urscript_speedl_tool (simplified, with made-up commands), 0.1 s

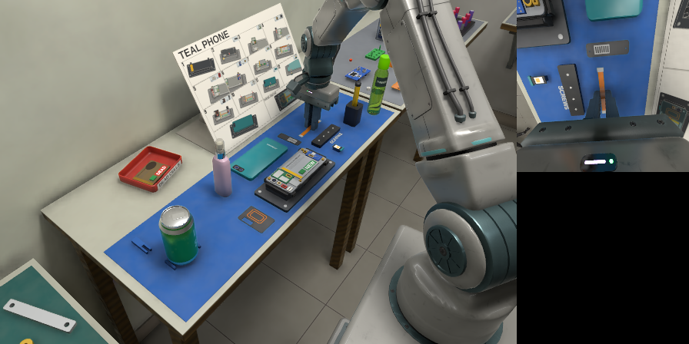R 139 607 871, 0 100 0, -78 0 62, 8. Base. Camera 1359, 0 67 75, 100 0 0

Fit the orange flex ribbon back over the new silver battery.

speedl(in_tool([0.020, -0.009, -0.060, 0.00, 0.00, 0.00]), a=5)
rq_move(255)
set_base([0.000, 0.000, 0.00])
